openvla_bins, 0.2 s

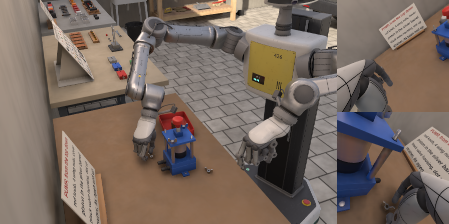R -76 167 1260, 4 86 51, -40 48 -78, 12, tips 16 31 123, 18 71 124, 7 47 80, -11 44 72. L 248 144 942, 5 86 50, 93 -22 29, 41, tips 13 -11 130, 17 -90 131, 7 -47 80, -11 -43 71. Camera 785, -5 -86 -51

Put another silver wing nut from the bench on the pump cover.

128 128 128 128 128 128 28 128 128 128 128 128 128 128 128 128 128 128 128 127 128 129 128 128 128 100 128 128 128 128 128 128 128 128 128 128 128 128
